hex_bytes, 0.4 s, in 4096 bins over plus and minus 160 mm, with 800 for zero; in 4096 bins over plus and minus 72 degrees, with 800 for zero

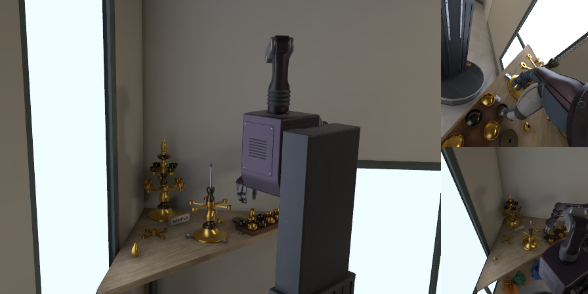R 126 569 1778, 8 99 -8, -68 0 -73, 48, tips 13 9 104, 20 70 105, 5 70 105, -8 34 55, -18 33 50. Base. Camera 704, 0 20 98, 100 -2 0

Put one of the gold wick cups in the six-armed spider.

9037FB9EE81C78E65965C800800800800800800800800800800800800800800800800800800
